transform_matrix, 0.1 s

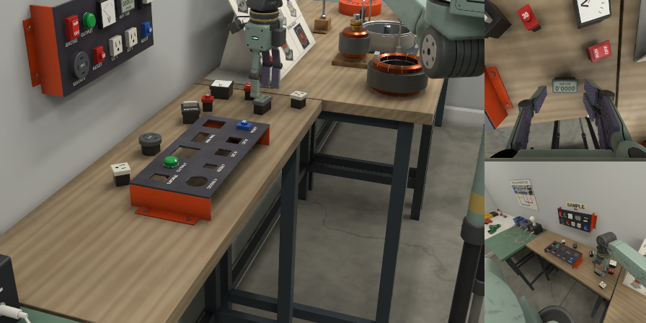R 618 82 65, 0 -1 -100, 2 -100 1, 64. Camera -55 1325 578, 45 -77 -45, -86 -51 0
matrix: 1.000 0.021 0.004 0.618 0.021 -1.000 -0.006 0.082 0.003 0.006 -1.000 0.065; gripper: 0.064

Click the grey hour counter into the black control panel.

matrix: 1.000 0.021 0.003 0.618 0.021 -1.000 -0.006 0.082 0.003 0.006 -1.000 0.050
